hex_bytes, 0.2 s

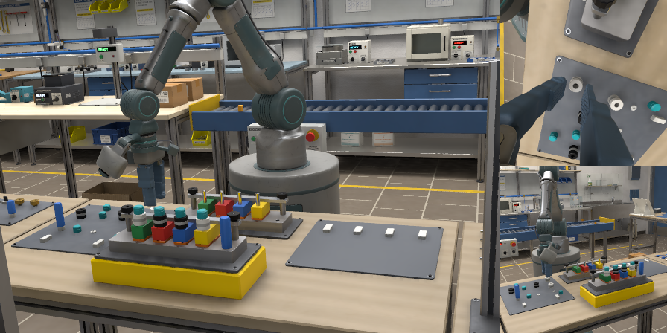R -283 449 1452, 0 100 1, -34 1 -94, 30. Base. Camera 496, -2 25 97, 100 6 0

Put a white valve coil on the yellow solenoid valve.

7FC8038DE800800800A94800800800
